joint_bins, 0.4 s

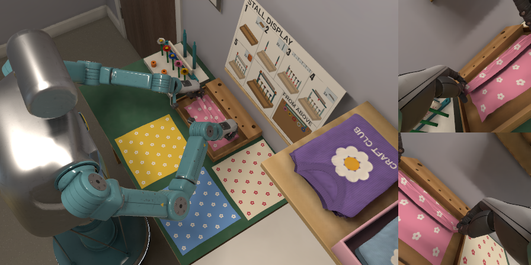R joints 46 16 -49 80 6 -62 48, 617 -113 67, 16 0 -99, 99 1 16, 0, tips 13 44 124, 22 48 125, 4 43 123. L joints 44 18 -51 84 4 -65 52, 598 113 60, 15 0 -99, -99 -1 -15, 0, tips 19 -73 111, 22 -77 126, 5 -41 119. Torso joints 314. Base. Camera 101 -702 1399, 28 43 -86, 85 -52 2

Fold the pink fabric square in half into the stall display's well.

123 130 128 137 138 112 124 0 128 128 128 128 128 128 128 128 128 123 130 129 138 139 113 124 1 128 128 128 128 128 128 128 128 128 128 128 128 128
